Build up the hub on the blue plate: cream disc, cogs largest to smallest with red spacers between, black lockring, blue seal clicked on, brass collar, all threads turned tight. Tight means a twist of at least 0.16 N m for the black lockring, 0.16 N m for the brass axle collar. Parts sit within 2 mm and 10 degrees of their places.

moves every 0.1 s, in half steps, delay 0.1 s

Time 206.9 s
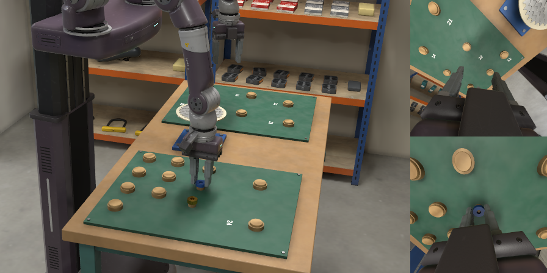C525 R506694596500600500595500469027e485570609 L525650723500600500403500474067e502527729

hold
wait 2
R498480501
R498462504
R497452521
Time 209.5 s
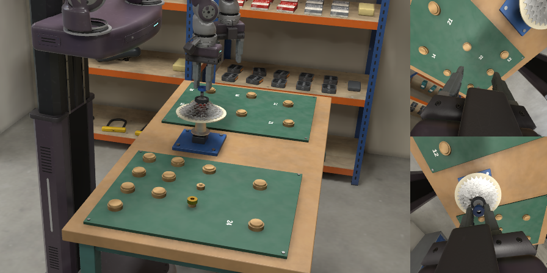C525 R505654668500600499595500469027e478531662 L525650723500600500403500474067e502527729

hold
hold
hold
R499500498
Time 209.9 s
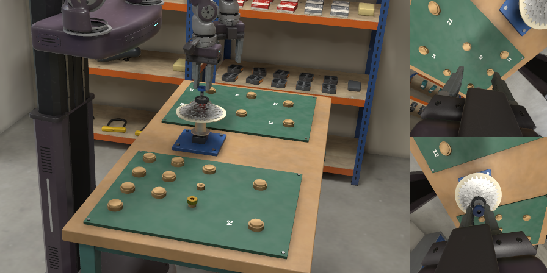C525 R505654668500600499595500469027e478531662 L525650723500600500403500474067e502527729

hold
hold
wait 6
R497506500
R497516500
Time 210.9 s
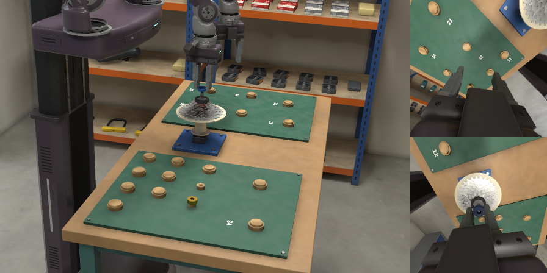C525 R505654668500600499595500469027e478532662 L525650723500600500403500474067e502527729

R497520500
R497522500
R497520500
R497516500
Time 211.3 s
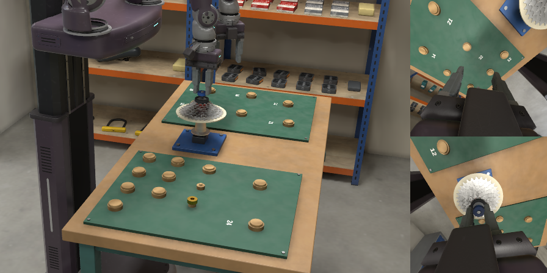C525 R505659668500600499595500469027e481536663 L525650723500600500403500474067e502527729

R497514500
R499512498
R499514498
R499518498
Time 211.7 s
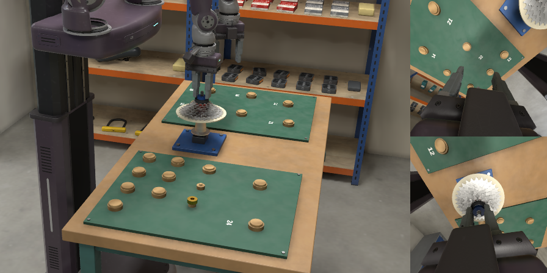C525 R505660668500600499595500469027e481537663 L524650723500600500403500474067e502527729

R499518498
R499518498
hold
hold
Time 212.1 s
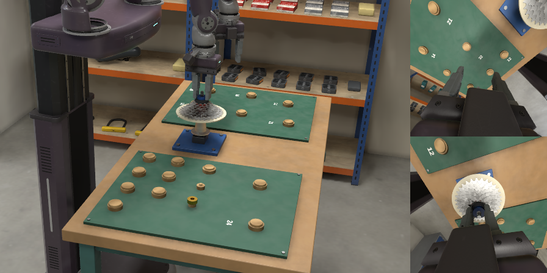C525 R505661668500600500595500469027e482538663 L524650723500600500403500474067e503527729

R499512498
R499508498
R499504498
R499502498
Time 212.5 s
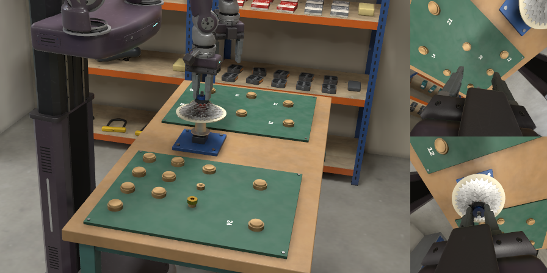C525 R505661668499600500595500469027e482538663 L525650723500600500403500474067e503527729

R499500498
hold
R499498498
hold
hold
R499496498
hold
hold
R497498500500500500500
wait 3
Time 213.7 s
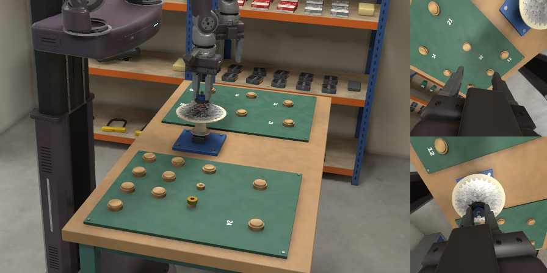C525 R505661668499600500595501469027e482538663 L525650723500600500403500474067e502527729

R497498500500500500513
hold
hold
hold
R499492498
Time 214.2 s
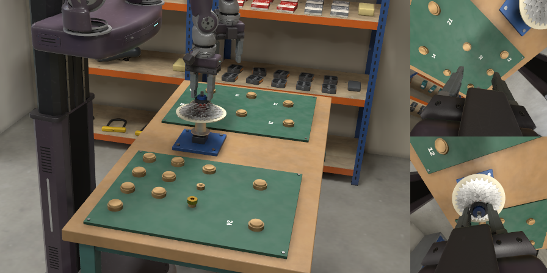C525 R505661668499600500595501469040e482537663 L525650723500600500403500474067e502527729

R499476498500500497500
R498460494
R496454485
R494464471
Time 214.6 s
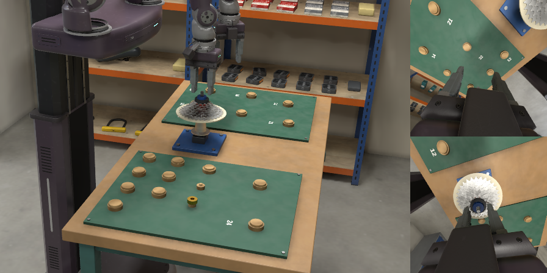C525 R505655667501600500595499469040e479534662 L525650723500600500403500474067e502527729

R494488445
R495510421500498500500
R493528407
R491536401498498501500
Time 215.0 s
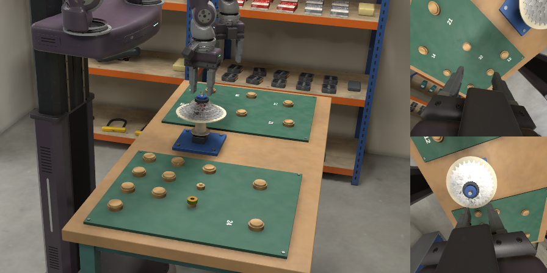C525 R504655652500600501595500470040e479532651 L525650723500600500403500474067e502527729

R491540401498498501500
R492540400
R492540400497498500500
R491540398497496500500
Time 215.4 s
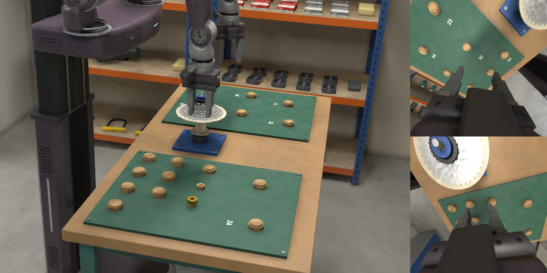C525 R504664631500600501596501471040e482539636 L525650723500600500403500474067e502527729

R491542398
R492542400499498498500
R492540400
R492540400497498500500
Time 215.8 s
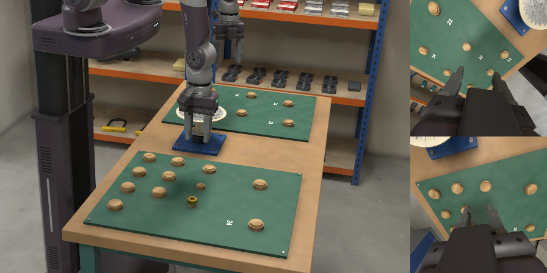C525 R502672612500600501596500473040e482546623 L525650723500600500403500474067e502527729

R492540400497496500500
R491542401
R494540401497498500500
R493538407
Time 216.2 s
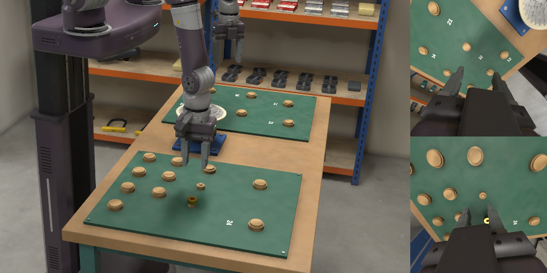C525 R501682589500600501597500475040e479560606 L525650723500600500403500474067e502527729

R495532421497498500500
R494524440
R495516460
R498508478
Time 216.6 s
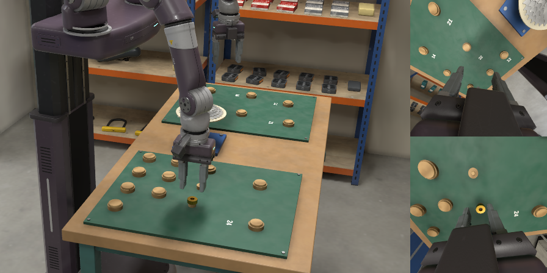C525 R500688575500600501597500476040e476568598 L525650723500600500403500474067e502527729

R500502490
R499500496
hold
hold
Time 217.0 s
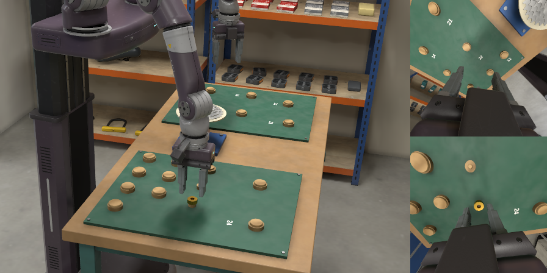C525 R500688574500600500597500476040e476569598 L525650723500600500403500474067e502527729

hold
hold
hold
R499498506
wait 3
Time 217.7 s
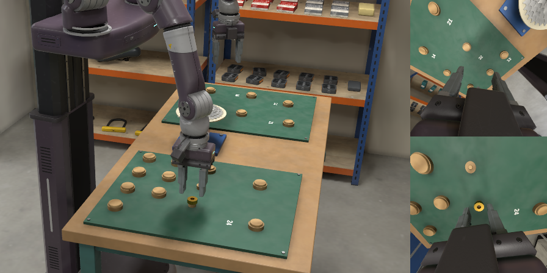C525 R501688574500600500597500476040e476569598 L525650723500600500403500474067e502527729

R500512503
R498526504
R498528504
R500522503
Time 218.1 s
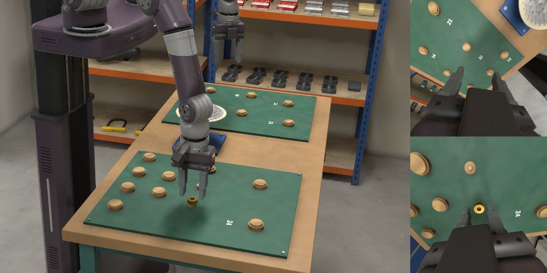C525 R501691574500600500597500476040e477571598 L525650723500600500403500474067e502527729

hold
R497502503
R498498501
hold
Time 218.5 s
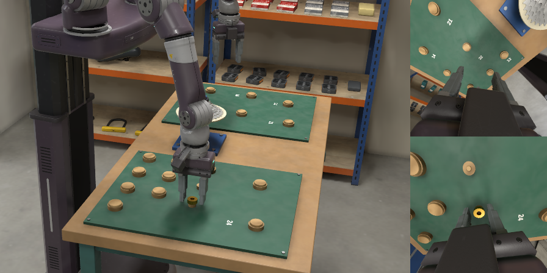C525 R501694575500600500597500476040e477574597 L525650723500600500403500474067e502527729

R498498501500500500474
hold
hold
hold
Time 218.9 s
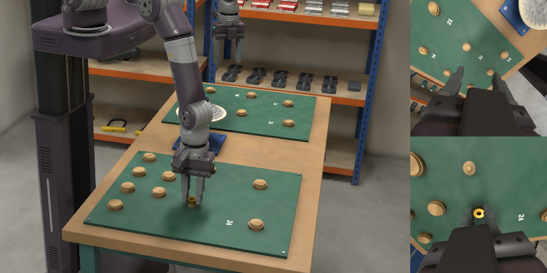C525 R501695575500600500597500476025e477575597 L525650723500600500403500474067e502527729

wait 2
R498480501
R499464506
R499456521
R501456538
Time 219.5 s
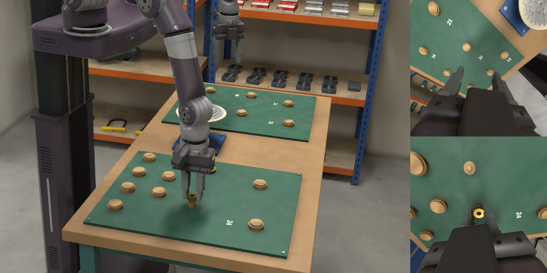C525 R501691575500600500597500476025e477571598 L525650723500600500403500474067e502527729

R503456563
R503458586
R504458596
R504458598
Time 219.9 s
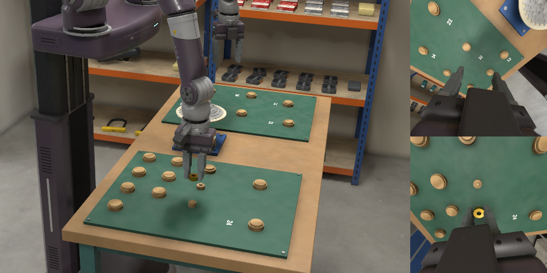C525 R501681589500600500597500476025e480557608 L525650723500600500403500474067e502527729

R505458600
R504460598
R504458598
R504458598
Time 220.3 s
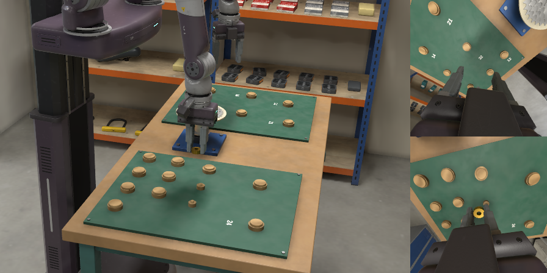C525 R502673607500600499597500476025e481549619 L525650723500600500403500474067e502527729

R502458600
R502460600
R504458598
R505458597
